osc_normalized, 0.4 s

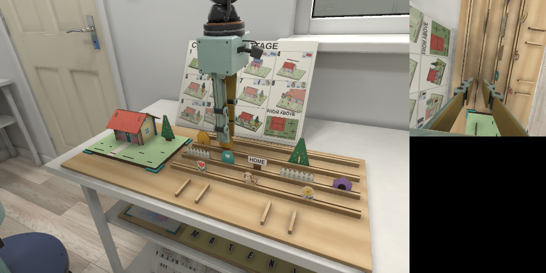R 449 -723 78, 0 1 -100, -100 0 0, 28. Base. Camera -94 -961 382, 77 43 -47, 46 -89 -6

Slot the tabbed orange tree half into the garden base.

[0.002, -0.003, -0.099, 0.000, 0.000, 0.000, 0.68, 0.000, 0.000, 0.000]
